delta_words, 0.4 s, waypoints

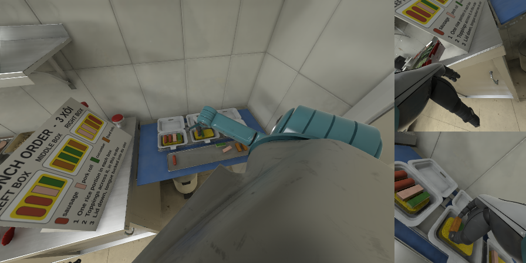R 4 557 483, 1 100 -1, -22 1 98, 25, tips 15 19 124, 15 74 125, 7 44 64. L -342 586 -87, 0 100 0, 74 0 -67, 96, tips 15 12 123, 21 -106 124, 4 -106 125. Base. Head -48 49. Camera 628, 0 76 65, 100 0 0

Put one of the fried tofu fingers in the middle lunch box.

R down 17 tipaway 0 open 1t500499500i500501500m500500500 L right 0 B500500500
